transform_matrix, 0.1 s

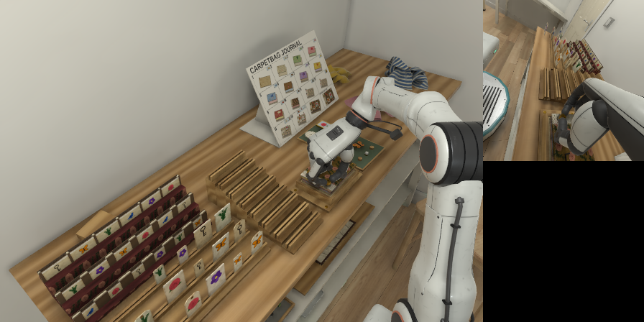R 450 -273 866, -1 0 -100, 48 88 0, 0, tips 25 51 154, 26 81 157, 9 64 89, -14 61 79, -31 59 72. Base. Camera 92 474 1634, 52 -56 -65, -75 -66 -3
matrix: -0.880 0.475 -0.006 0.450 0.475 0.880 0.003 -0.273 0.007 -0.001 -1.000 0.866; gripper: 0.000; thumb: 0.025 0.051 0.154; index: 0.026 0.081 0.157; middle: 0.009 0.064 0.089; ring: -0.014 0.061 0.079; little: -0.031 0.059 0.072
base: 0.000 0.000 0.000

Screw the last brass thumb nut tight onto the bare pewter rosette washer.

matrix: -0.601 0.799 0.000 0.449 0.799 0.601 0.000 -0.273 0.000 0.000 -1.000 0.866; thumb: 0.027 0.060 0.150; index: 0.028 0.071 0.153; middle: 0.009 0.063 0.089; ring: -0.014 0.062 0.079
